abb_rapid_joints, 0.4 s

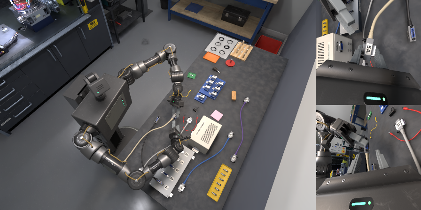R joints 75 13 -78 81 -41 32 -68, 506 131 159, -32 89 -32, 62 -5 -78, 44. L joints 101 62 -102 126 -44 7 -147, 475 214 142, 21 -62 -75, -76 38 -53, 35. Torso joints 679. Base. Camera 632 -418 1332, -23 47 -85, 92 40 -2
T_ROB_R: MoveAbsJ [74.9,13.2,-77.9,80.7,-40.7,32.2,-68.1], vmax, fine, tool0;
T_ROB_R: g_MoveTo 44.0;
T_ROB_L: MoveAbsJ [100.9,61.7,-102.4,125.6,-43.8,7.0,-147.4], vmax, fine, tool0;
T_ROB_L: g_MoveTo 35.1;
Set_torso [679.4];
Set_base [0.0,0.0,0.0];

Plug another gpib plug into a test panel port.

T_ROB_R: g_MoveTo 43.5;
T_ROB_L: MoveAbsJ [100.6,60.9,-101.5,125.8,-42.3,4.6,-150.4], vmax, fine, tool0;
T_ROB_L: g_MoveTo 25.7;
